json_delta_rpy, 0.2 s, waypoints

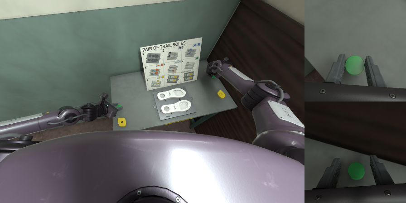R 706 -485 912, 45 -59 -67, -79 -61 1, 51. L 384 234 923, 52 -34 -78, -54 -84 0, 34. Base. Camera 119 3 1533, 45 2 -89, 4 -100 0

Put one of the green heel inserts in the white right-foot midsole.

{"right": {"position": {"x": -0.1, "y": -0.2, "z": -0.1}}, "left": {"position": {"x": 0.0, "y": -23.8, "z": 26.3}, "rotation": {"roll": -0.1, "pitch": 0.0, "yaw": -2.5}, "grip": 0.27}, "base": {"forward": 0.0, "left": -0.2, "turn_left": 0.0}}
